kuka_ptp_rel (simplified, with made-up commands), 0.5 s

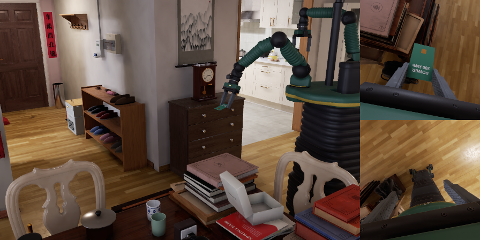R joints -56 5 -28 85 2 91 28, 380 -9 1517, 0 0 -100, 0 -100 0, 110. L joints 117 47 59 115 -87 52 -77, 151 675 1216, -15 41 -90, 94 34 0, 53. Torso joints 935. Base. Camera -1819 1537 1781, 92 -26 -30, -28 -96 -1

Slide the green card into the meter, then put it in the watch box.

R: PTP_REL {A1 0.15, A2 -0.33, A3 -0.12, A4 0.36, A5 -0.06, A6 -0.11, A7 -0.29}
L: PTP_REL {A1 0.19, A2 -0.39, A3 0.20, A4 0.54, A5 -0.02, A6 -0.07, A7 0.36}
L: GRIP(43.3)
SET_base({forward -141.7, left 17.2, turn_left 6.33})
